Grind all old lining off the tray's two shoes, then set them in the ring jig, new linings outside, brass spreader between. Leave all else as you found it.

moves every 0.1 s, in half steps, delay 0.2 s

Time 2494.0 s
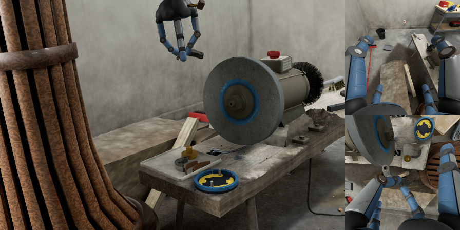C515 R505529560506600507400506500011t500483679i629500671m491514677r385500677e540449462 L409443677575550543565434463195t500610679i610500679m500390679r390500679e303476587

Rm507477485
hold
hold
hold
hold
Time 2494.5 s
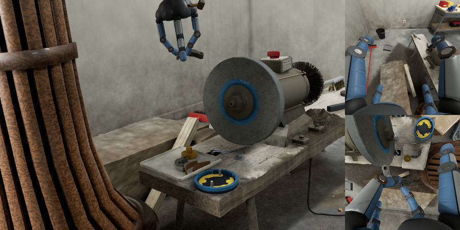C515 R505529560506600507400506500011t500483679i629500671m491514677r385500677e540449462 L409443677575550543565434463195t500610679i610500679m500390679r390500679e303476587

hold
hold
hold
hold
hold
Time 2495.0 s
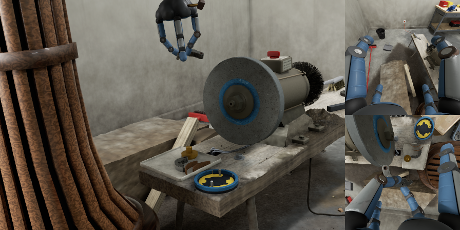C515 R505529560506600507400506500011t500483679i629500671m491514677r385500677e540449462 L409443677575550543565434463195t500610679i610500679m500390679r390500679e303476587

hold
hold
hold
hold
hold
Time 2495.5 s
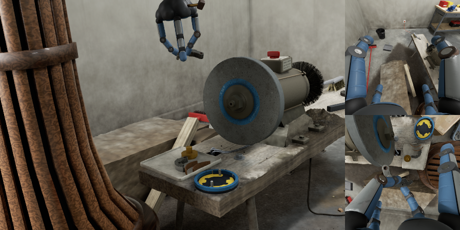C515 R505529560506600507400506500011t500483679i629500671m491514677r385500677e540449462 L409443677575550543565434463195t500610679i610500679m500390679r390500679e303476587

hold
hold
hold
hold
hold
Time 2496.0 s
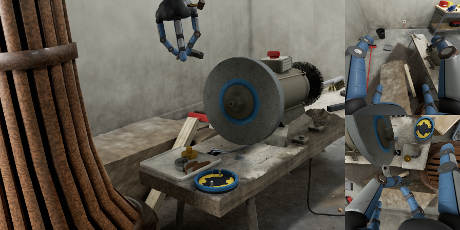C515 R505529560506600507400506500011t500483679i629500671m491514677r385500677e540449462 L409443677575550543565434463195t500610679i610500679m500390679r390500679e303476587

hold
hold
hold
hold
hold
